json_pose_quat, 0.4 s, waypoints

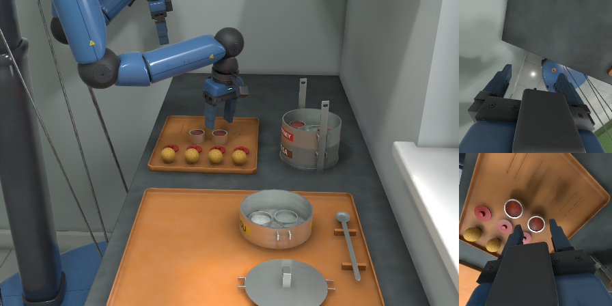R 433 -97 888, -10 14 -99, 82 57 0, 56. L 303 356 1002, 15 9 -99, 1 -100 -9, 94. Base. Camera 275 -1475 1494, 12 88 -45, 99 -13 0
{"right": {"position": [0.433, -0.097, 0.888], "rotation": [0.076, -0.464, -0.882, -0.041], "gripper": 0.056}, "left": {"position": [0.303, 0.356, 1.002], "rotation": [0.046, -0.996, 0.000, -0.073], "gripper": 0.094}, "base": [0.000, 0.000, 0.000]}

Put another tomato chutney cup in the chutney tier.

{"right": {"position": [0.435, -0.098, 0.848], "rotation": [0.076, -0.468, -0.880, -0.041]}}
